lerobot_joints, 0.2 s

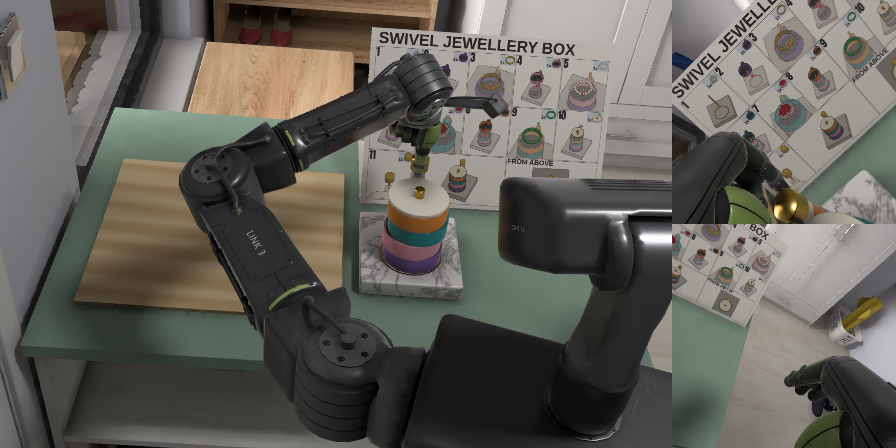R joints 125 45 -78 120 -86 100 -105, 381 -143 321, 0 0 -100, 100 0 0, 96, tips 15 -12 123, 21 106 124, 4 106 125, -13 107 122, -28 104 102. L joints 90 49 -72 96 62 -85 53, 574 252 176, 0 0 -100, -99 -14 0, 10, tips 16 -30 124, 15 -67 125, 7 -43 68, -10 -40 60, -21 -39 55. Torso joints 320. Base. Camera -504 105 951, 74 19 -65, 30 -95 7
{"right_j1.pos": 124.9, "right_j2.pos": 45.2, "right_j3.pos": -77.6, "right_j4.pos": 120.0, "right_j5.pos": -85.8, "right_j6.pos": 100.2, "right_j7.pos": -105.0, "right_grip.pos": 100, "right_thumb_x.pos": 15.0, "right_thumb_y.pos": -12.1, "right_thumb_z.pos": 123.1, "right_index_x.pos": 21.1, "right_index_y.pos": 105.7, "right_index_z.pos": 124.2, "right_middle_x.pos": 3.9, "right_middle_y.pos": 106.3, "right_middle_z.pos": 125.3, "right_ring_x.pos": -12.5, "right_ring_y.pos": 106.7, "right_ring_z.pos": 121.6, "right_little_x.pos": -28.1, "right_little_y.pos": 104.4, "right_little_z.pos": 102.2, "left_j1.pos": 90.0, "left_j2.pos": 48.6, "left_j3.pos": -72.5, "left_j4.pos": 96.2, "left_j5.pos": 61.6, "left_j6.pos": -85.4, "left_j7.pos": 52.6, "left_grip.pos": 10, "left_thumb_x.pos": 16.0, "left_thumb_y.pos": -29.8, "left_thumb_z.pos": 123.6, "left_index_x.pos": 14.8, "left_index_y.pos": -66.6, "left_index_z.pos": 124.8, "left_middle_x.pos": 6.7, "left_middle_y.pos": -43.0, "left_middle_z.pos": 67.9, "left_ring_x.pos": -9.6, "left_ring_y.pos": -40.3, "left_ring_z.pos": 60.5, "left_little_x.pos": -20.9, "left_little_y.pos": -39.0, "left_little_z.pos": 54.6, "t1.pos": 320.4, "forward.pos": 0.0, "left.pos": 0.0, "turn_left.pos": 0.0}

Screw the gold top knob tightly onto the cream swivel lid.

{"right_j1.pos": 125.4, "right_j2.pos": 45.2, "right_j3.pos": -78.0, "right_j4.pos": 119.8, "right_j5.pos": -85.6, "right_j6.pos": 100.0, "right_j7.pos": -105.2, "right_grip.pos": 100, "right_thumb_x.pos": 14.9, "right_thumb_y.pos": -12.0, "right_thumb_z.pos": 123.1, "right_index_x.pos": 21.1, "right_index_y.pos": 105.6, "right_index_z.pos": 124.3, "right_middle_x.pos": 3.9, "right_middle_y.pos": 106.3, "right_middle_z.pos": 125.3, "right_ring_x.pos": -12.6, "right_ring_y.pos": 106.7, "right_ring_z.pos": 121.6, "right_little_x.pos": -28.2, "right_little_y.pos": 104.3, "right_little_z.pos": 102.2, "left_j1.pos": 88.8, "left_j2.pos": 52.2, "left_j3.pos": -70.7, "left_j4.pos": 91.8, "left_j5.pos": 76.1, "left_j6.pos": -73.7, "left_j7.pos": 21.5, "left_grip.pos": 0, "left_thumb_x.pos": 16.0, "left_thumb_y.pos": -39.7, "left_thumb_z.pos": 121.0, "left_index_x.pos": 16.7, "left_index_y.pos": -54.8, "left_index_z.pos": 122.0, "left_middle_x.pos": 6.7, "left_middle_y.pos": -43.0, "left_middle_z.pos": 64.9, "left_ring_x.pos": -9.6, "left_ring_y.pos": -40.8, "left_ring_z.pos": 57.6, "left_little_x.pos": -20.8, "left_little_y.pos": -40.0, "left_little_z.pos": 52.6, "t1.pos": 319.2, "forward.pos": -0.1, "left.pos": 0.0, "turn_left.pos": 0.0}
